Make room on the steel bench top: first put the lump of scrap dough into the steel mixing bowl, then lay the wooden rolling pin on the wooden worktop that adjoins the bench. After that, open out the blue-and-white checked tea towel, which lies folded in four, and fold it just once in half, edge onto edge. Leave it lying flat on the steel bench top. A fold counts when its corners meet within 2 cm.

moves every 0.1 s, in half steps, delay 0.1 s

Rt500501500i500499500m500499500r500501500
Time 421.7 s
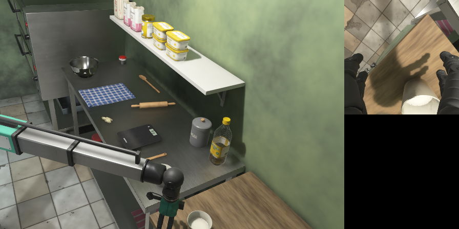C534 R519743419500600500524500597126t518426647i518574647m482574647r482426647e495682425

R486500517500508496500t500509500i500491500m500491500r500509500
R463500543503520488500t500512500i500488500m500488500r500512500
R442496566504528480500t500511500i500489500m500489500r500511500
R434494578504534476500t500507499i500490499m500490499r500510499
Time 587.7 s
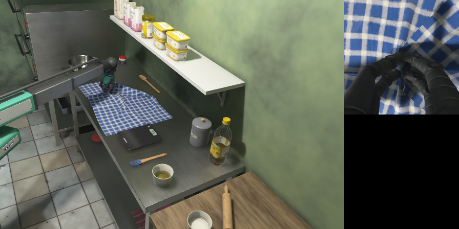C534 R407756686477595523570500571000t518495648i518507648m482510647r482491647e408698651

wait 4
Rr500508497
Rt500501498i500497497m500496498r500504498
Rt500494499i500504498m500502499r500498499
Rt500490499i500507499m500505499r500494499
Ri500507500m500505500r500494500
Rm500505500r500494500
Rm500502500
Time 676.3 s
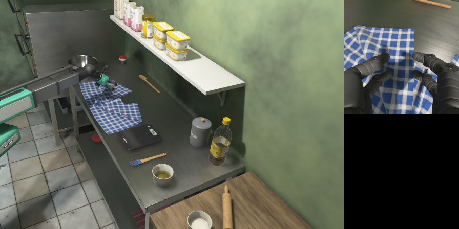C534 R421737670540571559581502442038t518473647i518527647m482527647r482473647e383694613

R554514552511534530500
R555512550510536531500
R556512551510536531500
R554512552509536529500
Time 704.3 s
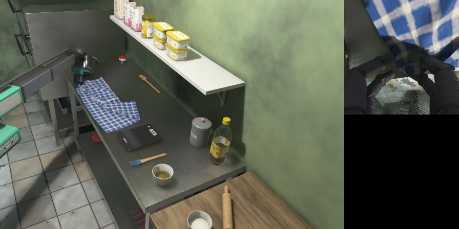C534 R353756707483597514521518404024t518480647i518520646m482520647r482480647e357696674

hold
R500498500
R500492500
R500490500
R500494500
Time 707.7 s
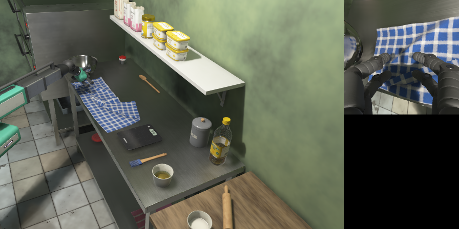C534 R382738681528571564562538431038t518473647i518527647m482527647r482473647e355694619

R612494471492488473500
R612498471489488476500
R612504471485488481500
R613512473482486484500
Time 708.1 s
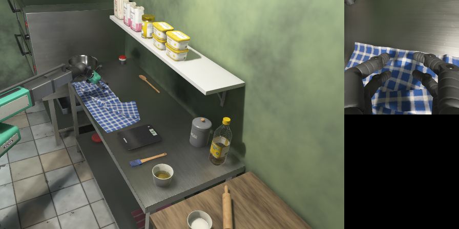C534 R407737675536569562574520435038t518473647i518527647m482527647r482473647e373694614

R613514473480484485500
R611514474481484487500
R611514474481484487500
R611514474482484489500
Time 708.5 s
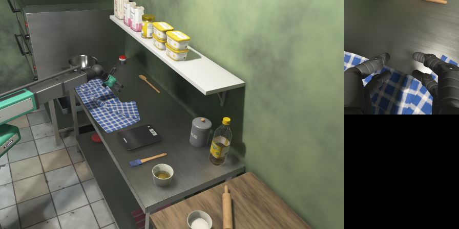C534 R433740668537574556582502443038t518473647i518527647m482527647r482473647e396694613

R604512477482486490500
R584508482483488492500
R558506487489492494500
R529504491494496496500
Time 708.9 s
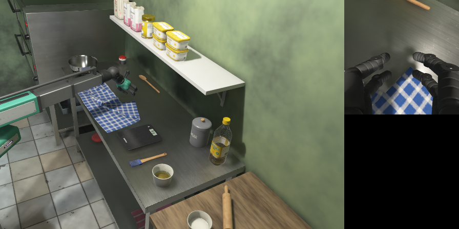C534 R455743663536578550588489454038t518473647i518527647m482527647r482473647e416694613

hold
R500500500
hold
R500502500498500501500
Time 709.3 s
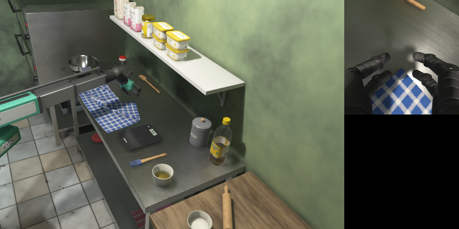C534 R459743662537579549589486456038t518473647i518527647m482527647r482473647e420694613

R501516497491502509500
R502530495481506517500
R504536494475508522500
R503534492471508524500
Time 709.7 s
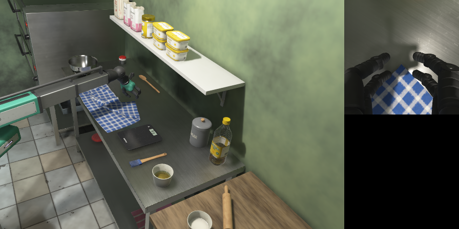C534 R459748661531587540588490455038t518473647i518527647m482527647r482473647e423694617

R504532494470508525500
R503526497470508525500
R504520498470506525500
R504514500470502527500
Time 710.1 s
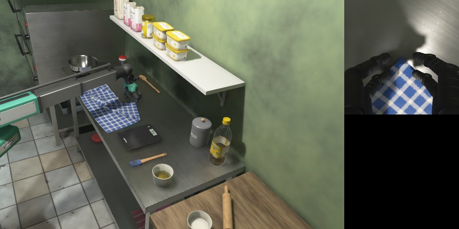C534 R459754659515597517587495451038t518473647i518527647m482527647r482473647e432694628

R503508503475500522500
R503504503482500515500
R501500502491500509500
hold
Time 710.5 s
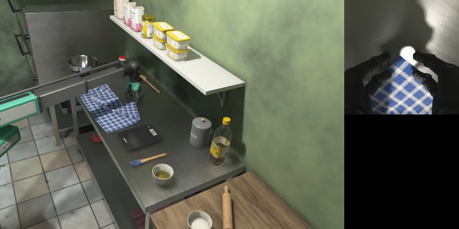C534 R460756659501600501587500451038t518473647i518527647m482527647r482473647e442694639

hold
hold
R500506500
R500512500e500512500
R500512500e500512500
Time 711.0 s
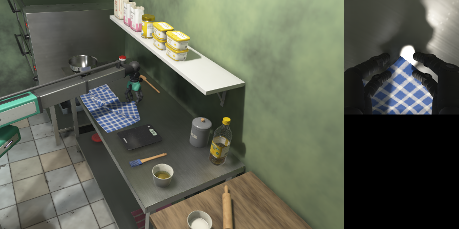C534 R460756659500600500587500451038t518473647i518527647m482527647r482473647e443695640

R500506500
hold
hold
Rt500506500i500495500m500496501r500504501
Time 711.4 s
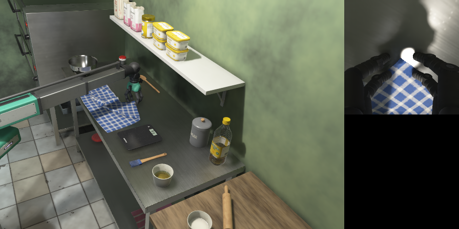C534 R459758659500600500587500451038t518473647i518527647m482527646r482473646e443696640

hold
Rt500506500i500495500m500496501r500504501
Rt500506500i500495500m500496500r500504500
Rt500506500i500495500m500496500r500504500
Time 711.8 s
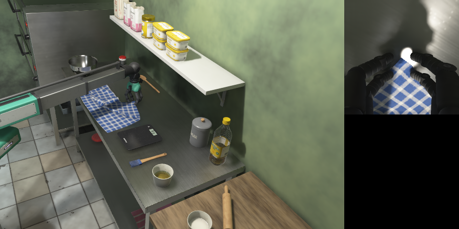C534 R459758659500600500587500451027t518480647i518522647m482523646r482477646e443696640

Rt500506500i500495500m500496501r500504501
Rt500505500i500495500m500496501r500504501
Rt500505500i500495500m500496501r500504501
Rt500505500i500495500m500496501r500504501
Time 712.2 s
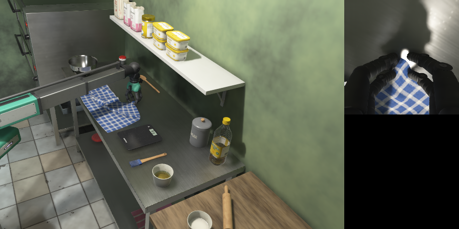C534 R459758659500600500587500451013t518487647i518516647m482518646r482482646e443696640

Rt500505500i500495500m500496501r500504501
Rt500505500i500495500m500496501r500504501
Rt500505500i500495500m500496501r500504501
Rt500505500i500495500m500496501r500504501
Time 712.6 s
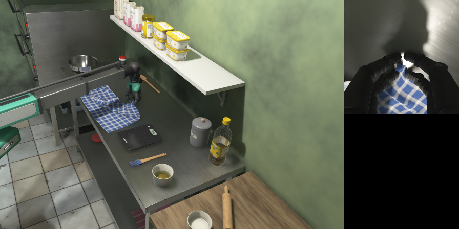C534 R459758659500600500587500451001t518493647i518511647m482512646r482488646e443696640

Rt500505500i500495500m500496501r500504501
Rt500505499i500494499m500495500r500505500
Rt500504499i500493499m500495500r500505500
Rm500495500r500505500
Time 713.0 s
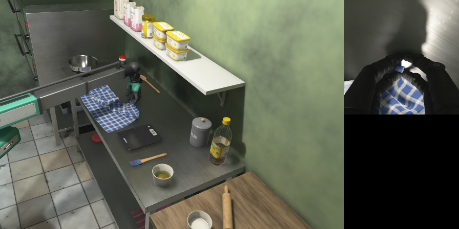C534 R459757659500600500587500451000t518496648i518509648m482507647r482493647e443696640

Ri500493499m500495500r500500499
Ri500492499m500495500r500499500
Ri500495498m500497499r500503499
Rt500510495i500488494m500491495r500512495
Rt500515492i500481490m500484491r500519491
Rt500517491i500477488m500480489r500522489
hold
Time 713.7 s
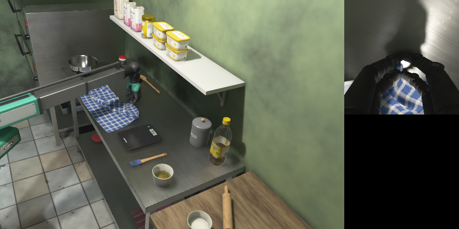C534 R459758659500600500587500451000t518497647i518507647m482504646r482494646e443696640

hold
R502502504
R501494502e501490502
R501484502e500482500
R501482502e501482502
hold
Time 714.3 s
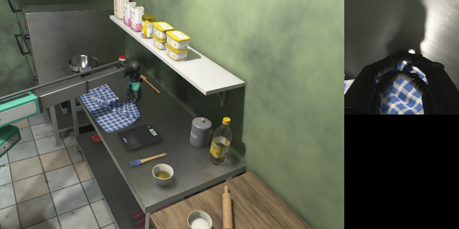C534 R460755659500600500587500451000t518497647i518507647m482504646r482494646e443695640

Rm500480489
hold
hold
hold
hold
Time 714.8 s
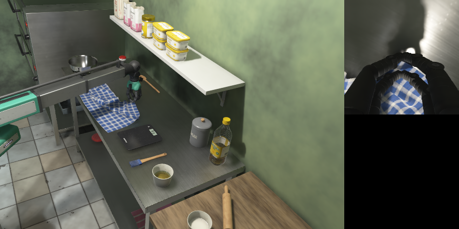C534 R460755659500600500587500451000t518497647i518507647m482504646r482494646e443694640

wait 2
Rt500513493i500480490m500483491r500518491
Rt500499497i500494495m500497496r500505496
Rt500484500i500512499m500515500r500487500
Rt500483499i500520500m500522500r500479500
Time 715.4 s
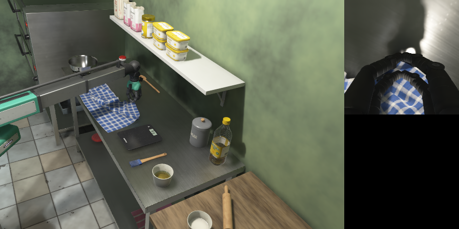C534 R460755659500600500587500451000t518494646i518507646m482506646r482493646e443694640

Rt500481500
hold
hold
Rt500498501
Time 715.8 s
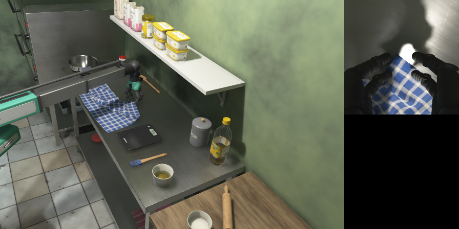C534 R460755659500600500587500451036t518474646i518526647m482526646r482474646e443694640

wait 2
R497500499500494500500
R493500499500488500500
R494500501500486500500
R494500501500486500500
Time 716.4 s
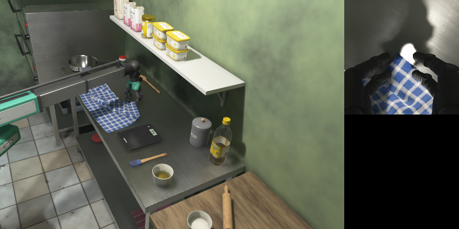C534 R459755659500600500589500455038t518473647i518527647m482527646r482473646e442694640

hold
hold
hold
hold
R500508500e501508502
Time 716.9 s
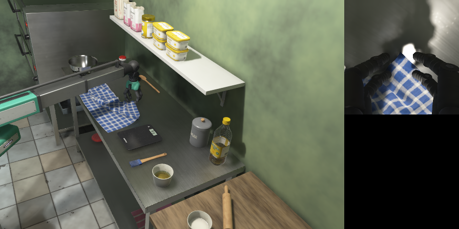C534 R458755659500600500592500461038t518473647i518527647m482527646r482473646e442694640

R500516500e501516502
R500518500e501518502
hold
hold
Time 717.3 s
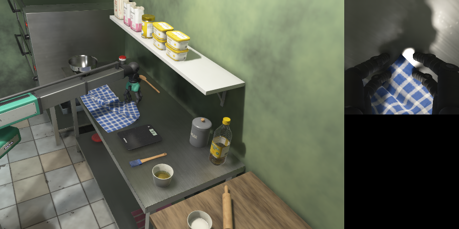C534 R458758659500600500592500461038t518473647i518527647m482526646r482473646e442696640

Rm500501501r500500501
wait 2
Rt500506500i500495500m500497501r500504501
Rm500496501
Rt500506500i500495500r500504501
